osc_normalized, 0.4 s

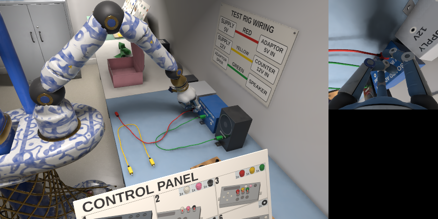R 655 6 51, 47 0 -88, 88 2 47, 15, tips 0 24 113, 11 0 142, -12 -1 141. Base. Camera 230 -736 669, 28 75 -60, 95 -32 4

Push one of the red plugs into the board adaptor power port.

[0.005, 0.010, -0.010, 0.008, 0.002, 0.006, 0.75, 0.000, 0.000, 0.000, 0.000, 0.000, 0.000, 0.000, 0.000, 0.000, 0.000, 0.000, 0.000]
